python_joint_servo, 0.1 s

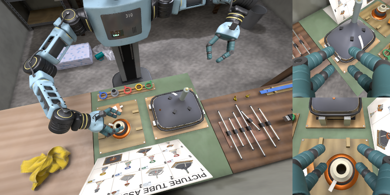R joints 76 45 -70 73 -62 75 -155, 573 -145 134, 3 71 -70, 100 -4 0, 51, tips 19 -34 131, 19 34 131, -19 34 131, -19 -34 131. L joints 87 94 -61 113 -63 71 -112, 463 330 284, 52 -49 -70, -69 -73 0, 22, tips 19 19 131, 19 -19 131, -19 -19 131, -19 19 131. Torso joints 564. Base. Camera 769 -53 723, -43 11 -90, 27 96 -2
right.servo_j([1.331, 0.777, -1.224, 1.269, -1.082, 1.316, -2.706])
right.gripper.move(0.051)
right.move_thumb(0.019, -0.034, 0.131)
right.move_index(0.019, 0.034, 0.131)
right.move_middle(-0.019, 0.034, 0.131)
right.move_ring(-0.019, -0.034, 0.131)
left.servo_j([1.514, 1.635, -1.069, 1.965, -1.097, 1.237, -1.950])
left.gripper.move(0.022)
left.move_thumb(0.019, 0.019, 0.131)
left.move_index(0.019, -0.019, 0.131)
left.move_middle(-0.019, -0.019, 0.131)
left.move_ring(-0.019, 0.019, 0.131)
torso.move(0.564)
base.move(0.000, 0.000, 0.000)

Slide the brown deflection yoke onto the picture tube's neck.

right.servo_j([1.328, 0.778, -1.224, 1.269, -1.082, 1.315, -2.709])
right.gripper.move(0.052)
left.servo_j([1.513, 1.635, -1.069, 1.965, -1.097, 1.238, -1.949])
